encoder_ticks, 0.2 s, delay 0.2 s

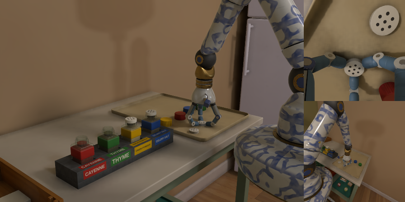R joints 6 27 1 126 -2 26 -16, 426 -39 2, 2 -1 -100, 98 21 1, 31, tips 0 -24 131, 20 11 131, -20 11 132. Torso joints 522. Base. Camera -204 930 444, 64 -71 -29, -74 -67 0
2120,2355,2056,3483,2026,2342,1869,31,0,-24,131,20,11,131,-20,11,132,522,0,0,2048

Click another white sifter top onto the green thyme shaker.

2121,2322,2058,3484,2027,2374,1868,16,0,-22,131,17,9,130,-17,9,131,522,0,0,2048
